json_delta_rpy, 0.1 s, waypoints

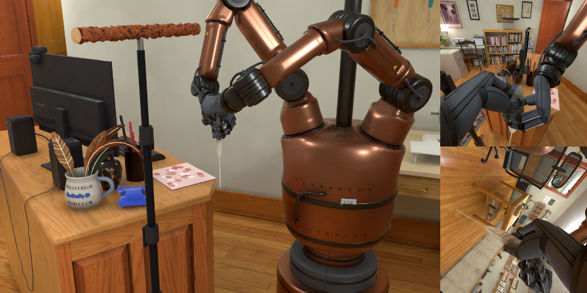R 354 -295 273, 88 2 -47, -4 100 -4, 0, tips 13 33 104, 17 44 105, 3 42 106, -11 39 102. L 341 -303 327, -74 -21 -63, -23 97 -5, 1, tips 13 -29 105, 18 -43 106, 3 -43 106, -11 -41 103. Camera 1413 154 598, -88 -37 -30, -38 92 -1

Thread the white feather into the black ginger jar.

{"right": {"position": {"x": 0.0, "y": -0.1, "z": 0.5}, "rotation": {"roll": 0.0, "pitch": 0.0, "yaw": -0.6}, "thumb": {"thumb_x": -0.6, "thumb_y": 11.2, "thumb_z": -4.1}, "index": {"index_x": -0.5, "index_y": -7.2, "index_z": -2.9}, "middle": {"middle_x": 0.4, "middle_y": -3.4, "middle_z": -1.6}, "ring": {"ring_x": 0.3, "ring_y": -1.8, "ring_z": -0.6}}, "left": {"position": {"x": 1.0, "y": -0.1, "z": 0.4}, "grip": 0.00, "thumb": {"thumb_x": 1.0, "thumb_y": -16.8, "thumb_z": -6.3}, "index": {"index_x": -1.0, "index_y": 5.4, "index_z": -3.0}, "middle": {"middle_x": -0.1, "middle_y": 5.1, "middle_z": -2.5}, "ring": {"ring_x": 0.5, "ring_y": 1.6, "ring_z": -0.7}}}
